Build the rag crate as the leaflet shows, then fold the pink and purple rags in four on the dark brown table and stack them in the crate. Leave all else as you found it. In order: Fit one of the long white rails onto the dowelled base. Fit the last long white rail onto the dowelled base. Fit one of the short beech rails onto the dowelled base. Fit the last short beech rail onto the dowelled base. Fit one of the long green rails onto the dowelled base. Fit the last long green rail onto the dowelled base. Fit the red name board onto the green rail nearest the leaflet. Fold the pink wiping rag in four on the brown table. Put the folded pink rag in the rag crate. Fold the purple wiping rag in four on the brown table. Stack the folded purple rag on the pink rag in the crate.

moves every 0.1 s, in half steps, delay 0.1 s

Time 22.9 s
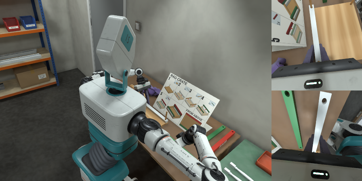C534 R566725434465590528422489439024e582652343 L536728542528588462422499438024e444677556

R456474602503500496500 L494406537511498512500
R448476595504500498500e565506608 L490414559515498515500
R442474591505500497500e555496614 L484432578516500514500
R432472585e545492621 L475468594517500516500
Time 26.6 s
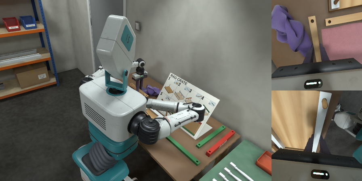C534 R506728495473590534421500438024e593659444 L520729595500600500420500440024e455665558

R519450493493516499500 L470470482500536500500
R534470487488528499500 L466472475500536500500
R552484482488536499500 L470474464498538501500
R567486477488536499500 L472476456498538501500
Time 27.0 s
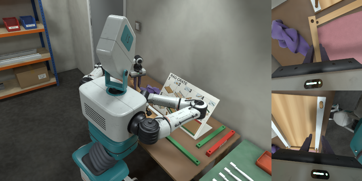C534 R510719494478592532415498447042e594652442 L514722592500600501407500462024e446663560

R574488473487534500500 L477476451498536501500
R577490471487536500500 L479476448498536501500e464486501
R579490470488536502500e527482434 L486478447498536501500
R579490470488534502500 L491476444498536501500
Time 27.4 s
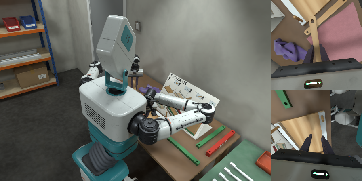C534 R526716488486595529404494473042e600650431 L509717581500600501401500490024e438661560

R579490470486534503500 L494478440498536501500
R577490471487536505500 L495480439500536500500
R576490472489536506500 L495480439500536500500
R576490469489536506500 L496480437498538501500
